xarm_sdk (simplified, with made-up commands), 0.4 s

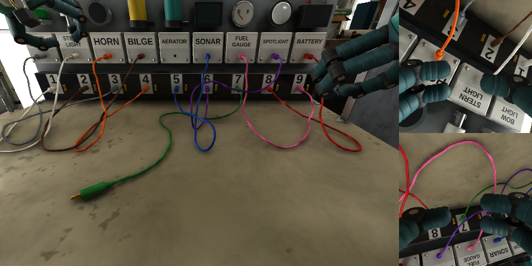R 466 -199 112, 57 36 -74, -30 93 23, 25, tips 0 -21 129, 12 21 131, -12 21 131. L 630 283 176, 74 -1 -68, -32 88 -36, 26, tips 0 22 129, 12 -21 131, -12 -21 131. Base. Head 0 29. Camera 191 0 191, 88 0 -48, 0 -100 0
right.set_servo_cartesian([465.5, -199.1, 112.2, 163.0, 39.7, -173.4])
right.set_gripper_position(169)
right.move_thumb(0.0, -21.4, 129.4)
right.move_index(11.5, 20.7, 130.6)
right.move_middle(-11.5, 20.7, 130.7)
left.set_servo_cartesian([629.6, 283.3, 175.8, -151.9, 39.8, -141.2])
left.set_gripper_position(172)
left.move_thumb(0.0, 21.8, 129.4)
left.move_index(11.5, -20.8, 130.5)
left.move_middle(-11.5, -21.0, 130.6)
base.move(0.0, 0.0, 0.0)
head.move(-0.1, 28.6)

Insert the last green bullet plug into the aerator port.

right.set_servo_cartesian([450.9, -140.0, 104.4, 163.3, 40.1, -156.0])
right.set_gripper_position(168)
right.move_thumb(0.0, -21.8, 129.5)
right.move_index(11.5, 21.3, 130.6)
right.move_middle(-11.5, 20.9, 130.8)
left.set_servo_cartesian([544.2, 320.1, 146.9, -159.2, 38.9, -149.5])
left.set_gripper_position(173)
left.move_thumb(0.0, 21.7, 129.4)
left.move_index(11.5, -20.7, 130.6)
left.move_middle(-11.5, -20.7, 130.7)
base.move(0.2, 0.0, 0.0)
